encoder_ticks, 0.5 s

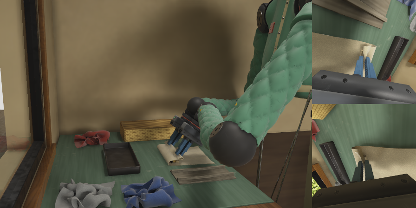R joints -5 36 -34 127 7 -70 -56, 537 -168 37, 56 14 -82, -80 -20 -57, 7. L joints 42 25 -94 118 6 -101 15, 507 -36 38, 56 13 -82, 80 19 57, 8. Torso joints 825. Base. Camera 599 1159 467, 1 -98 -18, -100 -1 1
1986,2455,1666,3490,2125,1257,1410,7,2523,2332,980,3396,2117,901,2221,8,825,0,0,2048

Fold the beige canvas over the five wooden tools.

1982,2454,1667,3493,2116,1258,1416,22,2523,2332,980,3396,2117,901,2221,23,825,0,0,2048
